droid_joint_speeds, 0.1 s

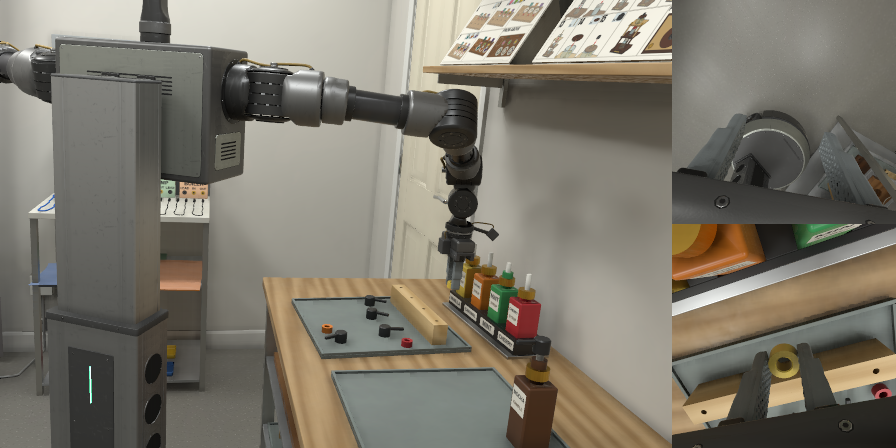R joints 86 76 -121 81 -56 4 -21, 387 -643 120, 1 0 -100, -89 -46 -1, 25. L joints 102 69 -115 109 -76 0 -6, 426 484 235, 1 0 -100, 70 -72 0, 68. Torso joints 870. Base. Camera -1164 -762 598, 94 26 -22, 29 -96 7

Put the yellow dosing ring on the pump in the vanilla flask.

[0.23, -0.46, 0.13, -0.84, -0.47, 0.44, -0.11, 1.00, 0.01, 0.02, 0.00, 0.03, 0.00, -0.01, 0.01, 0.39, 0.001, 0.000, 0.000, 0.00]
